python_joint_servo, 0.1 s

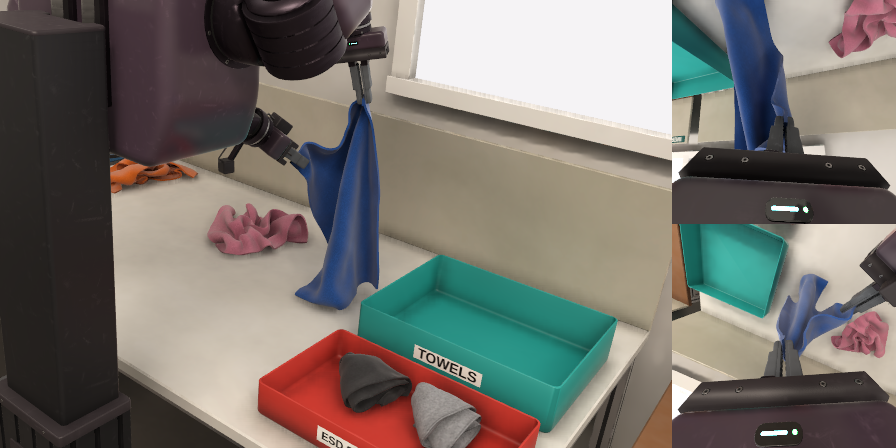R joints 123 -1 -121 80 -72 25 141, 548 -9 1242, 20 -16 -97, -41 88 -23, 4. L joints -8 25 -37 125 25 -53 -1, 489 86 1105, 80 -17 -57, 30 94 14, 3. Torso joints 934. Base. Camera -576 -760 1551, 75 53 -39, 60 -80 8
right.servo_j([2.148, -0.025, -2.111, 1.394, -1.258, 0.428, 2.459])
right.gripper.move(0.004)
left.servo_j([-0.141, 0.430, -0.644, 2.187, 0.432, -0.930, -0.014])
left.gripper.move(0.003)
torso.move(0.934)
base.move(0.000, 0.000, 0.000)

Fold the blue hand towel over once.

right.servo_j([2.173, -0.026, -2.139, 1.442, -1.237, 0.370, 2.382])
right.gripper.move(0.002)
left.servo_j([-0.117, 0.440, -0.533, 2.233, 0.210, -1.061, 0.008])
left.gripper.move(0.000)
